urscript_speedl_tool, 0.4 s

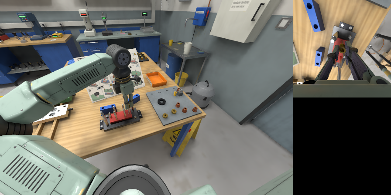R -99 374 358, 0 100 1, 60 0 -80, 17. Base. Camera 494, 0 68 74, 100 0 0

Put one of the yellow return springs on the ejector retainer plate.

speedl(in_tool([-0.001, -0.005, 0.024, -0.02, -0.01, 0.00]), a=5)
rq_move(232)
set_base([0.000, 0.000, 0.000])
